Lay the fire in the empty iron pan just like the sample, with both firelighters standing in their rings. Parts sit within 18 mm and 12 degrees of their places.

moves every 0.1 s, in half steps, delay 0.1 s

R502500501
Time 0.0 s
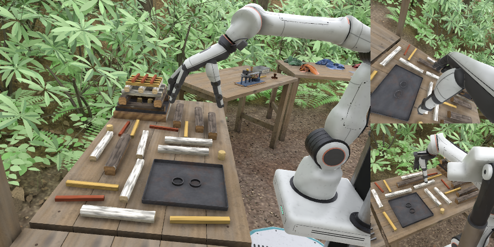C525 R514572458499600501401499516136t521485675i530648677m506649678r482650673l460647646e650522451

hold
Ri501500500m501500500r500485502l500497502
R500498500i503500500m502500500r501441491l502469509
Rm503500500r502417458l509424494
Ri502501500r503433425l510416454
Rr502471437l506449436
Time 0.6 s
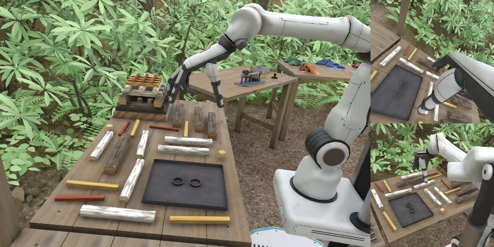C525 R514572458499600501401499516136t521485675i533648677m508649678r484571644l467584648e650522451

Rl501487453
Rr501500493l500501482
Rr501500497l500502494
Rr500501498l501501496 B501496501
B504487503
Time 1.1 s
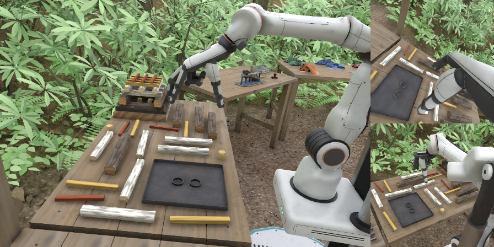C525 R514572458499600501401499516136t521484675i533648677m509649678r486557595l469555588e650522451

Rl501500498 B508474507
B512462510
B515452512
B517445514
B518441515
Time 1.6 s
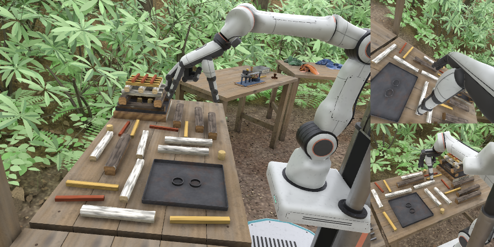C525 R511572473499600501401499512136t521484675i533648677m509649678r486557594l470555585e648522467

B519440516
B519442515
B517448513
B514455511
B510465509
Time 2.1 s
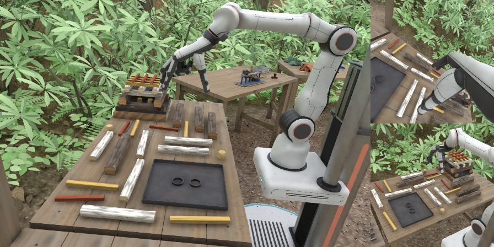C525 R505572497499600500400499507136t521484675i533648677m509649678r486557594l470555585e641522499

B507477506
B503490503
hold
hold
hold
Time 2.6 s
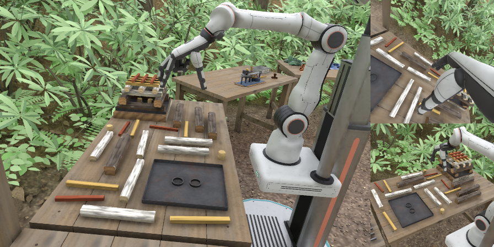C525 R503572503499600500400499505136t521484675i533648677m509649678r486557594l470555585e639522509

hold
hold
R502508501e500510500
R502524501e500524500
R502536501e500538500
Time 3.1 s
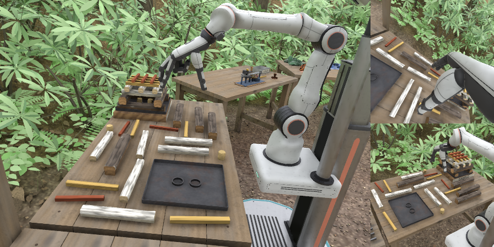C525 R503574503499600501400499506136t521484675i533648677m509649678r486557594l470555585e639522509

R500536500e500540500
R500528500e500532500
hold
R502502501
hold
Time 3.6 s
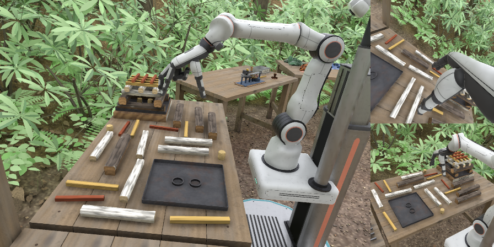C525 R503581503499600501400499506136t521484675i533648677m509649678r486557594l470555585e639530509

hold
hold
R484508507500498500500t500503501i501497501m500497500
R467516514500496500500t500508502i501491501m500492500
R448528522498494499500t500512501i500488500m500488500
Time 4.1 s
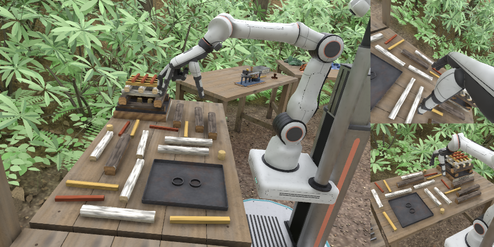C525 R501582504499600501400499504136t521486676i534645678m509647678r486557594l470555585e638530509

R436534527497492500500t500512500i500491499m500488500
R423540530499492502500t500510499i500491499m500488500
R419542532500492503500t500510500i500488500m500488500
R418542533500490503500t500513500i500487500m500488500
R418542533500490503500t500513500i500487500m500488500
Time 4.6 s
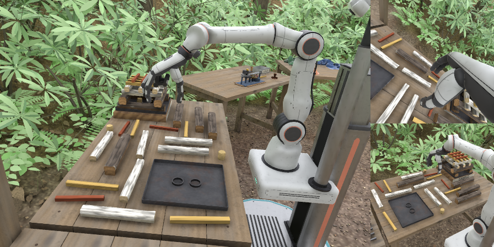C525 R481592511501600500400501497100t522505677i534625678m509627678r486557594l470555585e619529509

R418542533500492503500t500511500i500488500m500488500
R415544533500492503500t500510500i500488500m500488500
R417544535500490503500t500510500i500488500m500488500
R419544532499490504500t500510500i500489500m500488500
R419542532499490504500t500509500i500495500m500495500
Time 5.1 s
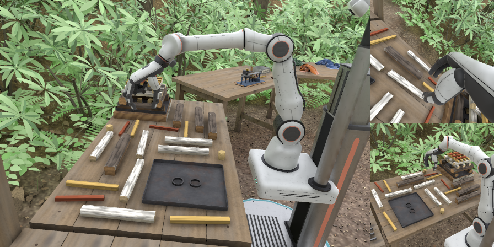C525 R461603519501600500401501488065t522522677i534607678m509609678r486557594l470555585e594533513

R419542532500490503500t500508500i500496500m500495500
R418544533500492503500t500505499i500496499m500496499r500500499l500500499
R419546532500492503500t500499500i500499500m500498500r500499500l500500499
R419544532499490504500t500501500i500499500m500499500r500499500
R419546532499490504500t501513498i499495499m500494498r500501498l501501498
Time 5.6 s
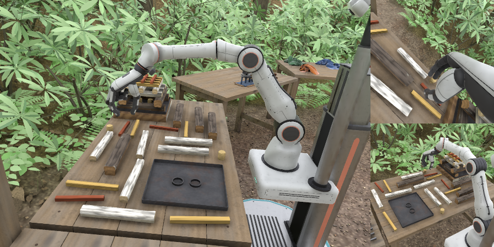C525 R438615527502600500402502479046t522532676i534598677m509600677r486557593l470555584e570546519

R427544528500492503500t500501500i500501500m501500500r500501500l501500501
R437540523500494503500t499498501m500502501
R452532517500496503500
R469526513500496503500
R485512506
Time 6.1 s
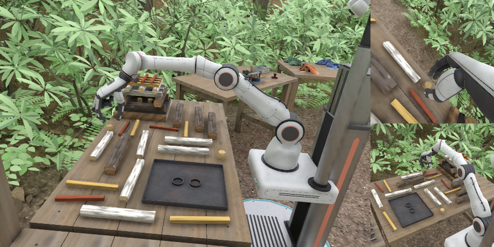C525 R420627534502600500404502472045t521533677i534600678m509600678r486557594l470555585e550569525

hold
hold
hold
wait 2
R503496500
R503494500
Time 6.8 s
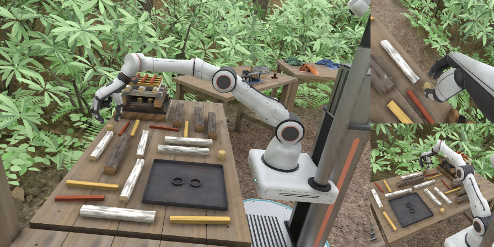C525 R418629535500600500404500471046t521533677i534600678m509600678r486557594l470555585e549572526

hold
hold
hold
R503516505
R501532511499500502500
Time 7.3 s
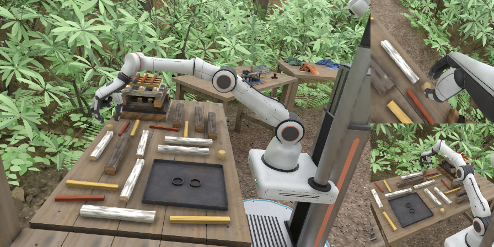C525 R418629535500600500404500471046t521533677i534600678m509600678r486557594l470555585e549571526

R502542510
R502534504
R503528500
R503518500
R503510500
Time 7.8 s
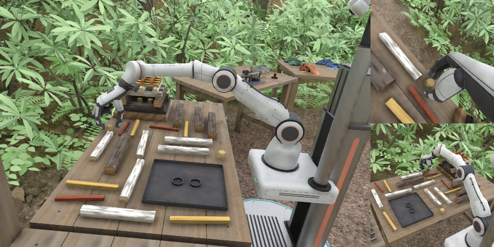C525 R418638536500600500404500471046t521533677i534600678m509600678r486557594l470555585e549572527

hold
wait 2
Rt500507500i500496501m500494500
Rt500512500i500490501m500488500
Rt500506500i500488500
Rt500505500i500493500
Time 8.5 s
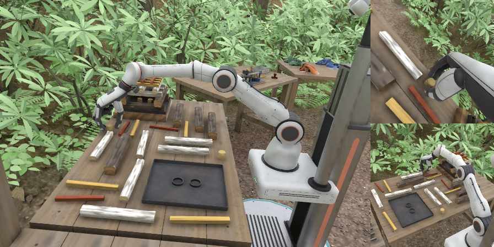C525 R418639536500600500404500471039t521537677i534598678m509596678r486557594l470555585e549571527

Rt500503499i500498499m500499499l500500499
Rt501507498i499498499m500499499r500500497l500501497
Rt501510497i499497498m500497498r500500496l501500496
Ri499496499m500496498r500500496l501501496
Ri500495499m500494498r500500496l501501496
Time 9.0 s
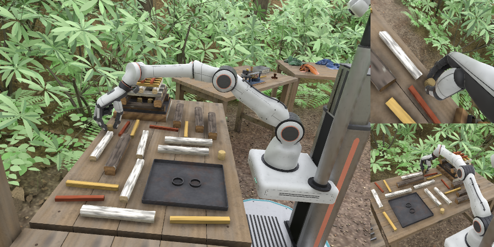C525 R418639536500600500404500471025t522544676i533589678m509590678r486557591l470556582e549571527

Rr500500496l501501496
Rr500501496l500501497
Rt500509498r500501496l500501497
hold
R503486500t500510498r499501496l500501497
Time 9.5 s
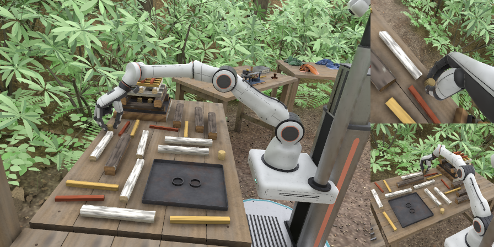C525 R418639536500600500404500471024t521543676i534588678m509589678r486558585l470558576e549571527

R503468497l500501497
R513452487500506500500r500501497
R530444467500514500500t501510497r500502498
R548446449502520501500
R559458435503526500500
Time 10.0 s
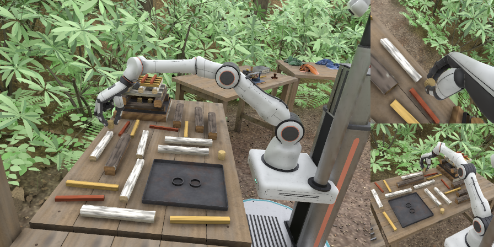C525 R420632534500600499403500474024t521544676i534588678m509589678r486559580l469559573e553565524

R567472428501530498500
R570480423501532498500
R571484421501532498500
R572488420503532497500
R572494422503532497500
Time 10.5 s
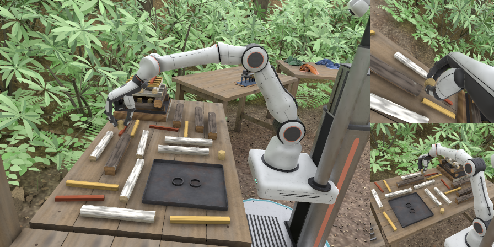C525 R438623514499600499400499503024t521544676i534588678m509589678r486560580l469559573e574543512

R571496421501534498500
R570498423500532497500
R570500423501532496500
R574502421501534496500
R571502424503532497500
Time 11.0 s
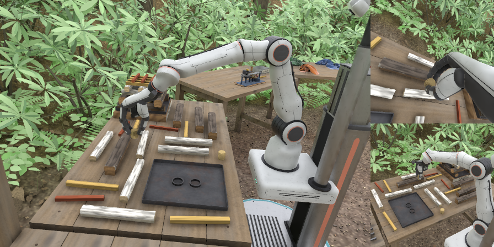C525 R457623493499600499406499534024t521544676i534588678m509589678r486560580l469559573e590535503

R570504423503532497500
R570506423501532496500
R571506421500534497500
R572508422500534497500
R571510424501532496500
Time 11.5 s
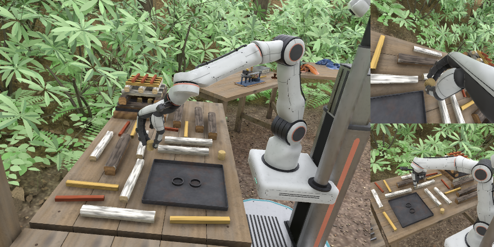C525 R476624472498600500421499561024t521544676i534588678m509589678r486560580l469559573e597533497

R571512421501532496500
R568512424501532496500
R566514427501530496500
R559516435500528497500
R549516444498524496500
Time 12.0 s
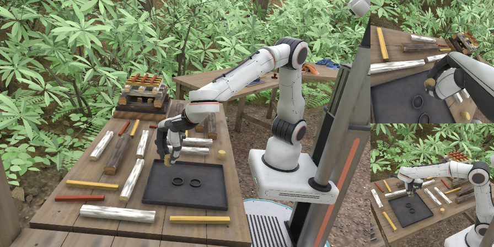C525 R494627451498600501442498582024t521544676i534588678m509589678r486560580l469559573e597535488

R539516457498518496500
R525516474500510497500
R513514487
R505510497500502497500
R502506501
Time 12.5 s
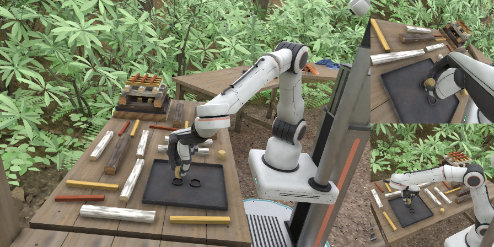C525 R503631441499600501454499589024t521544676i534588678m509589678r486560580l469559573e595537482

R502502501498500499500
hold
hold
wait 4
R500500503
hold
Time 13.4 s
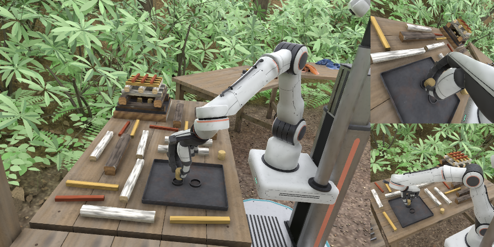C525 R503633441500600500455500589024t521544676i534588678m509589678r486560580l469559573e595538482

hold
hold
R496504499
R491510498
R493514502
R499512507
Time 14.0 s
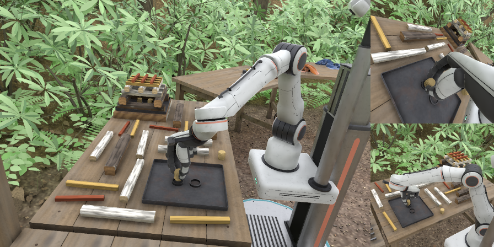C525 R503634441500600500455500589024t521544676i534588678m509589678r486560580l469559573e593538481

R504510508
R505508507
R502508504
R502508501
hold
